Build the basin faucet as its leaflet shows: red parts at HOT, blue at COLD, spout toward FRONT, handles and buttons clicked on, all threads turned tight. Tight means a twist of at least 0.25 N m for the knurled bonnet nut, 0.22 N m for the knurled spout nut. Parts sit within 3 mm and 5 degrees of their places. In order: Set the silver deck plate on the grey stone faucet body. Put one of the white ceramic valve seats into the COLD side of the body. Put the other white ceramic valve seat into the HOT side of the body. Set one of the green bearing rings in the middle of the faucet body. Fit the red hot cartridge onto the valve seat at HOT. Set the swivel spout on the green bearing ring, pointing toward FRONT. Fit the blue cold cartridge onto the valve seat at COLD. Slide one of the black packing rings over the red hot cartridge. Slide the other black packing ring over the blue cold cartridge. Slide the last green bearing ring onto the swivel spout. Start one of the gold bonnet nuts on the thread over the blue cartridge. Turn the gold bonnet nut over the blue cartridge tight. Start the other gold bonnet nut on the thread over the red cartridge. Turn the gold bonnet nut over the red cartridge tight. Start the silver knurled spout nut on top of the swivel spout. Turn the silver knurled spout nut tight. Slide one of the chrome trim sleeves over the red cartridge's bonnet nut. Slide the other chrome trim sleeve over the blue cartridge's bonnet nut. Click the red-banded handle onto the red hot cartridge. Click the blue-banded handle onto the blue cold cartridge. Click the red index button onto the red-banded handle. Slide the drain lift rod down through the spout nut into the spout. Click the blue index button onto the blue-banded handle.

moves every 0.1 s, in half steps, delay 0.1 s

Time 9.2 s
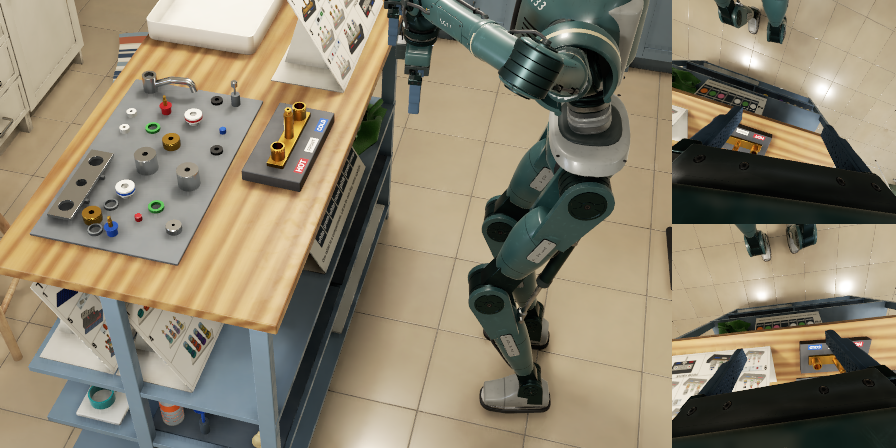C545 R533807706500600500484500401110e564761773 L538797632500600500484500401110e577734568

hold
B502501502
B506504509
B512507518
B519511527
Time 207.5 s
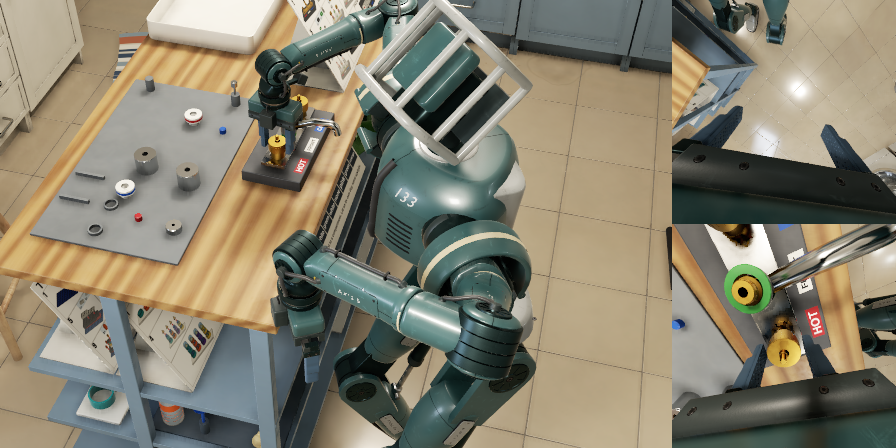C545 R467855660500600500590500456051e533791693 L483811485500600500524500403110e544749441

R500452500e507508501
R496444496500494500500e496512502
R488452489500484500500
R478472480500474500500
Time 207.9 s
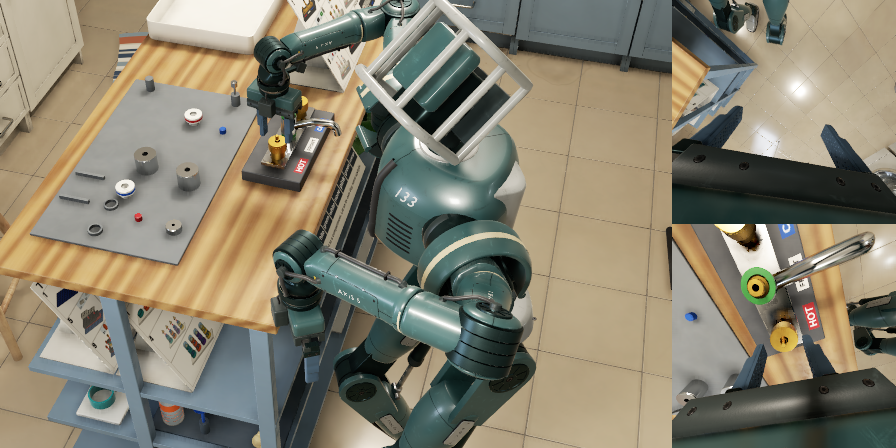C545 R467845659500600500591500459051e533792693 L483811485500600500524500403110e544749441

R466494472500466500500
R458508463500462500500
R452514458500462500500
R452516455500462500500
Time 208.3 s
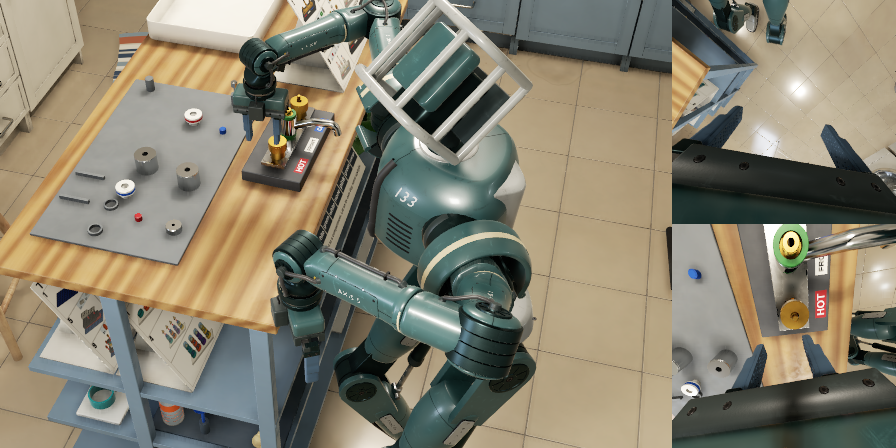C545 R459844653500600500599500483051e523792693 L483811485500600500524500403110e544749441

R452516455500462500500
R450514457501462501500
R450514457501462501500
R449514455500462500500
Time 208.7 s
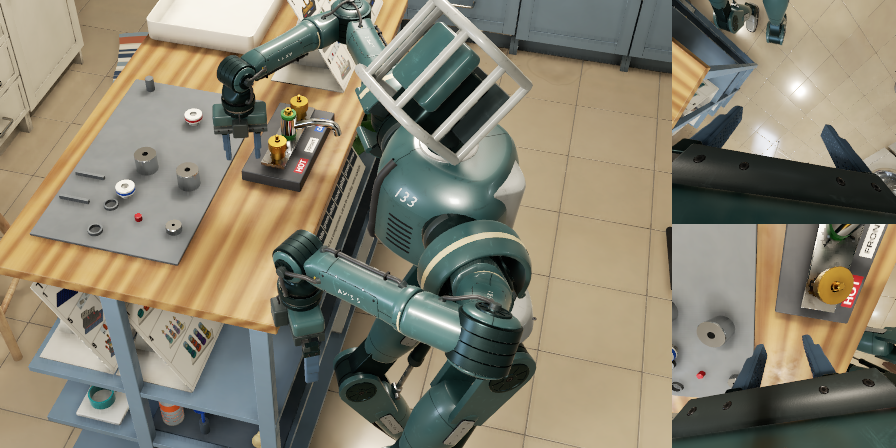C545 R448848643500600500599500512051e507792691 L483811485500600500524500403110e544749441

R450516457499462501500
R450516457499462501500
R450516457500462500500
R449514455500462500500
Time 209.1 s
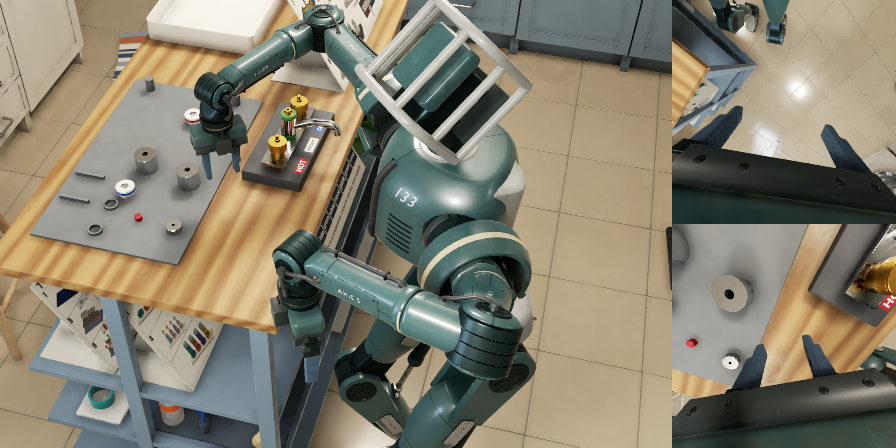C545 R437851634500600500592500540051e493793686 L483811485500600500524500403110e544749441

R452514455499462501500
R452514455500462503500e446500464
R450516457501462501500
R450514457500462500500
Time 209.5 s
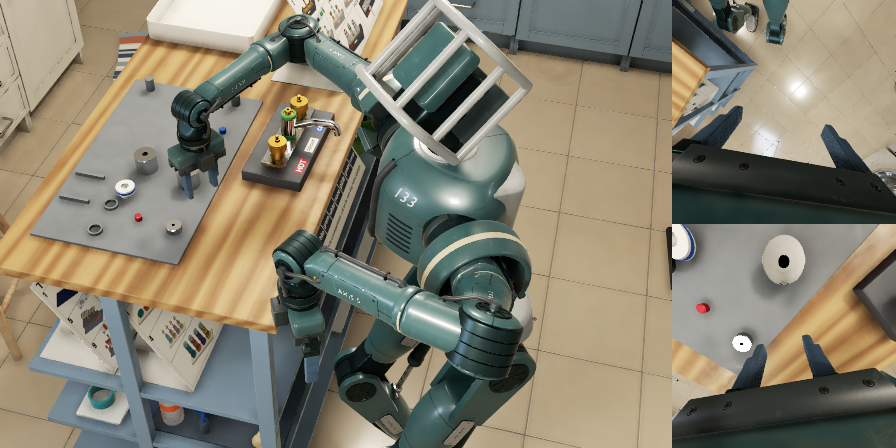C545 R426854624500600500576500565051e480794678 L483811485500600500524500403110e544749441

R453516456500462500500
R456516459499464501500
R458516463499466501500
R468516473500472503500
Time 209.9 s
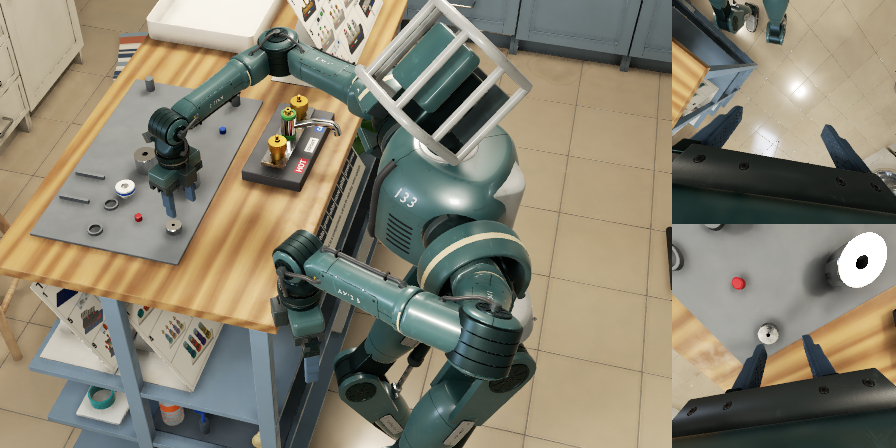C545 R416858616501600500556500583051e470796668 L483811485500600500524500403110e544749441

R479518481501480501500
R491512492500488500500
hold
hold
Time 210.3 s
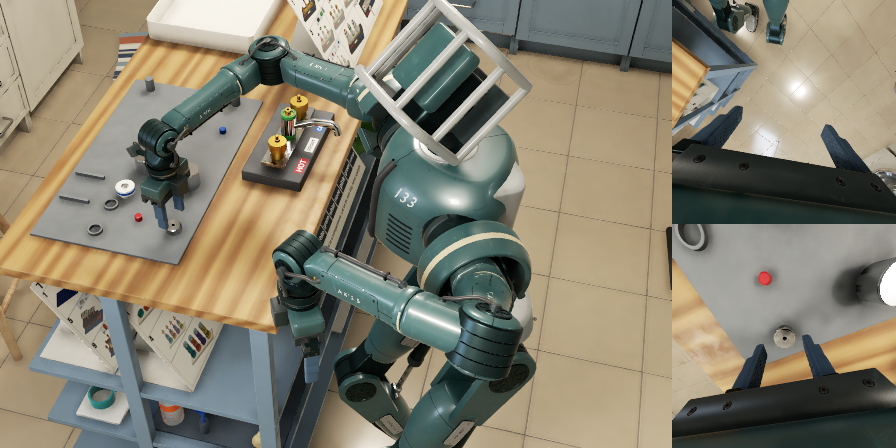C545 R412861612500600500544500590051e465797663 L483811485500600500524500403110e544749441

hold
R500518500
R501538501501502501500
R501542501
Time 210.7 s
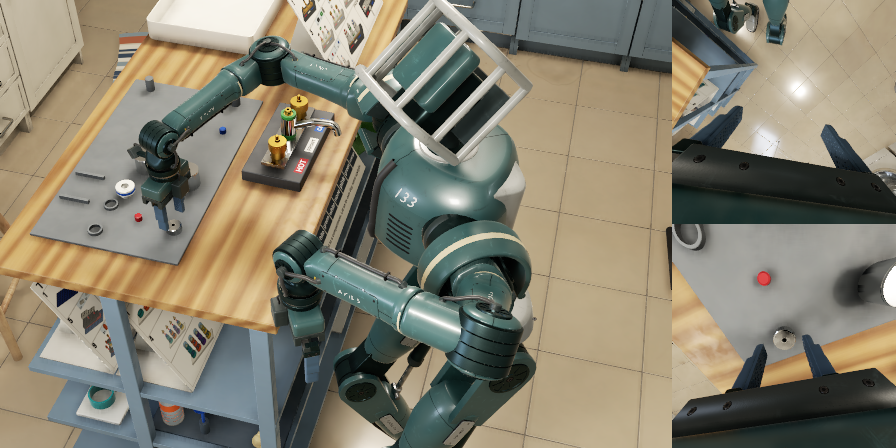C545 R412863612500600500544500590051e466798663 L483811485500600500524500403110e544749441

R500534500500500500476
R499520501
R500510500
hold
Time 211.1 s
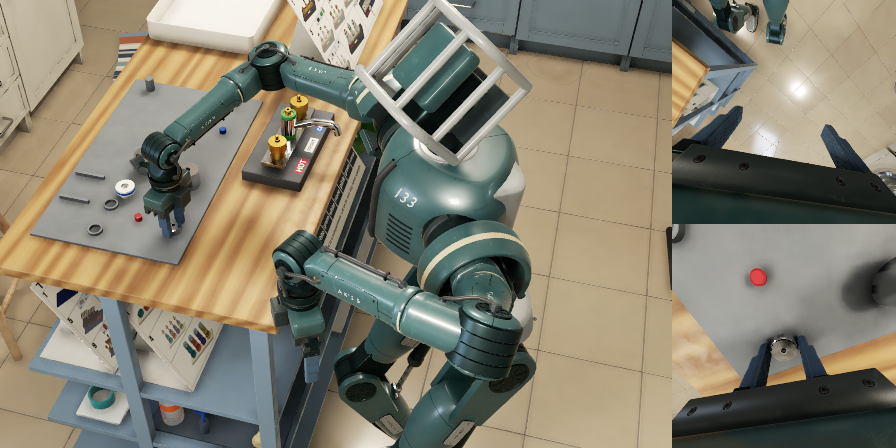C545 R412869612500600500544500590034e465800662 L483811485500600500524500403110e544749441

hold
hold
R500502500500500500494
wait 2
R503482503500496500500
R507462510500488500500
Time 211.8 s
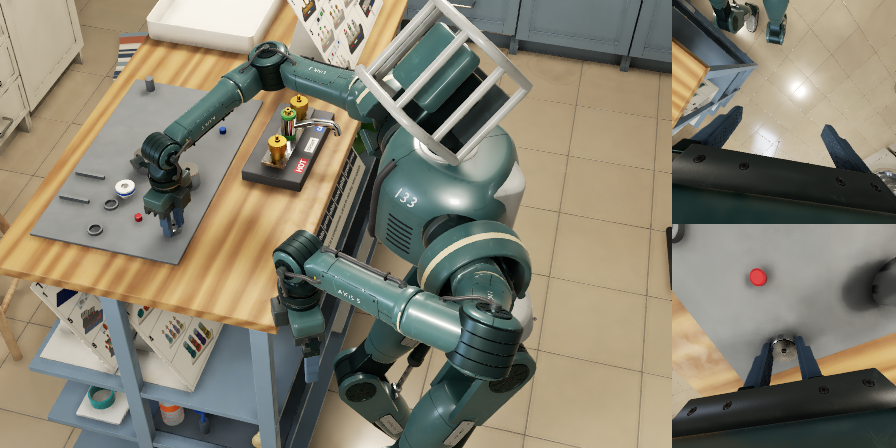C545 R413869612500600500544500590031e465800662 L483811485500600500524500403110e544749441

R517456529500478500500
R529464546500470500500
R538470559500464500500
R544474568500462500500
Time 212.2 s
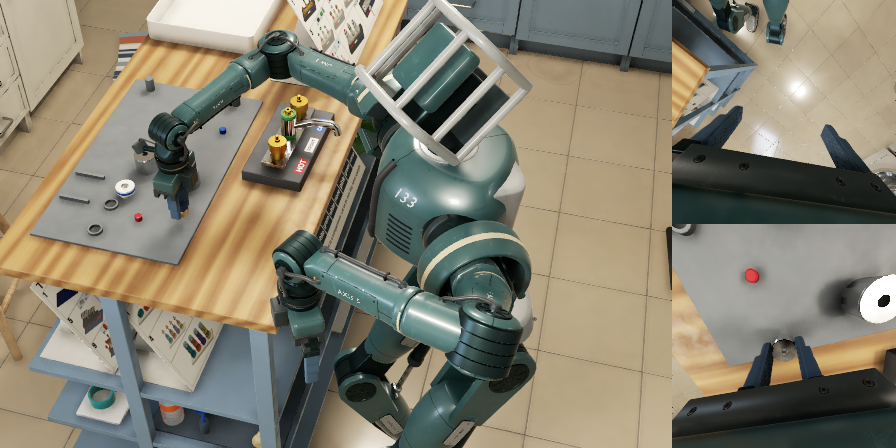C545 R417861620499600500527500596031e470797668 L483811485500600500524500403110e544749441

R546476570500464500500
R546476570501464499500
R546476570501462499500
R545476569500462500500
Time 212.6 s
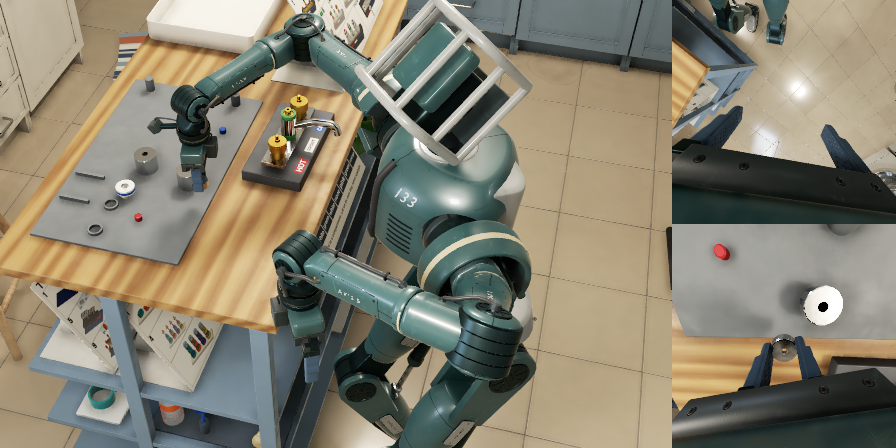C545 R427855635499600500499500600031e483795680 L483811485500600500524500403110e544749441

R545476572500462500500
R546476570501462499500
R545478566501464499500
R543478565501464499500
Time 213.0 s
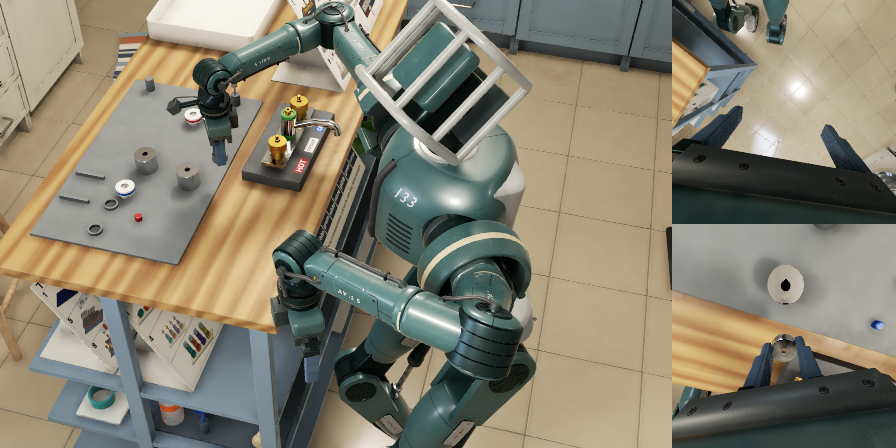C545 R437850650499600500471499596031e499793688 L483811485500600500524500403110e544749441

R542478561501462499500
R540480557500462500500
R537480551499462499500
R536482547501462499500e550502508
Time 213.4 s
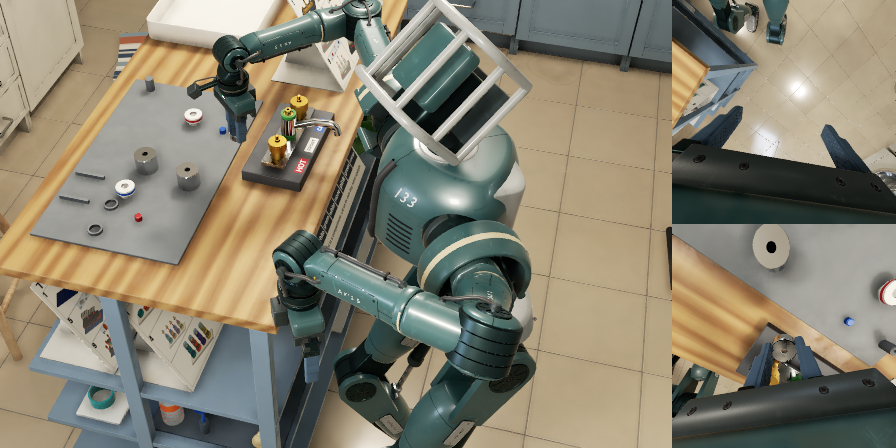C545 R446846662499600500446499584031e513791692 L483811485500600500524500403110e544749441

R534484543501462499500e546504507
R537484543500464500500e550502505
R551476550500470500500e565502500
R569472556500474500500e579506497
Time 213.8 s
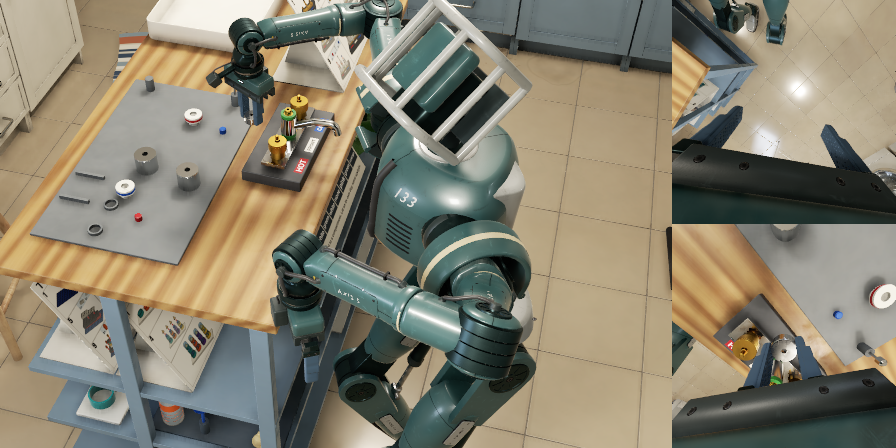C545 R455842672499600500425499566031e524792693 L483811485500600500524500403110e544749441

R576472538500472500500e582506494
R573478513501470499500e572504490
R555490499501472499500e555504491
R534502496499480499500
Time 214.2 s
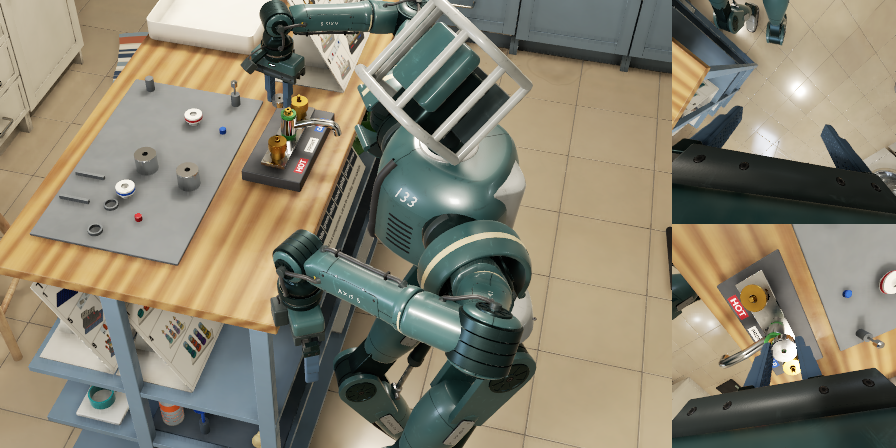C545 R470837678499600501413499549031e541793692 L483811485500600500524500403110e544749441

R515506498499490499500
hold
R500500500
hold
R500500500
R500510500
